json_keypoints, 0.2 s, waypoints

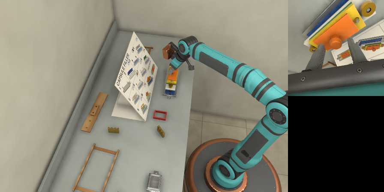R 374 -451 113, 23 -20 -95, 67 74 0, 51. Base. Camera 614 620 1185, -4 -64 -77, -100 6 1
{"arm": {"points": [346.1, -426.6, 227.2, 349.9, -477.2, 112.8, 397.3, -424.9, 113.1]}, "base": [0.0, 0.0, 0.000]}

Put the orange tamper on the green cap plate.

{"arm": {"points": [339.7, -421.3, 274.9, 337.0, -479.2, 160.5, 397.3, -411.5, 160.7]}, "base": [0.3, 0.5, 0.000]}
